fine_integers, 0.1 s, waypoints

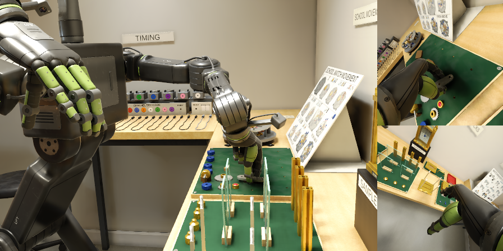R 350 -458 254, 0 0 -100, 100 0 0, 96, tips 15 -12 123, 21 106 124, 4 106 125, -13 107 122, -28 104 102. L 517 12 17, 0 2 -100, -9 -100 -2, 19, tips 15 -29 124, 23 -62 126, 7 -64 125, -10 -40 63, -21 -39 57. Base. Camera 683 -835 344, -36 91 -21, 93 35 -5
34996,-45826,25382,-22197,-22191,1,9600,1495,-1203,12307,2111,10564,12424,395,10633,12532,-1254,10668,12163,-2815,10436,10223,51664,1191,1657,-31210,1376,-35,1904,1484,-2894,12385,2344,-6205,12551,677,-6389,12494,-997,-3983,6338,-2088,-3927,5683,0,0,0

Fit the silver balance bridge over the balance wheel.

34993,-45838,25460,-22208,-22203,1,9600,1492,-1200,12307,2112,10562,12425,393,10631,12533,-1256,10666,12164,-2816,10434,10224,51658,1225,1603,-31224,1447,-26,404,1712,-4942,11732,2177,-5013,12157,552,-5206,12098,-1000,-3988,6098,-1999,-3927,5524,-20,7,4
